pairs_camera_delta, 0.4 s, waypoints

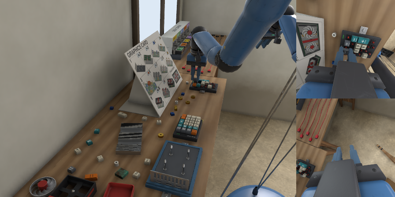R 599 -285 1339, -10 47 88, 98 -9 16, 28. L 243 -107 1290, 0 88 47, 95 15 -29, 17. Base. Camera 564, 0 -88 -47

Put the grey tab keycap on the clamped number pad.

R: position x=+0 y=+0 z=+0 | L: position x=+3 y=+8 z=+5 rotation rx=+0.0 ry=+0.2 rz=+0.7 grip=-5 | base forward=+0 left=+0 turn_left=+0.0
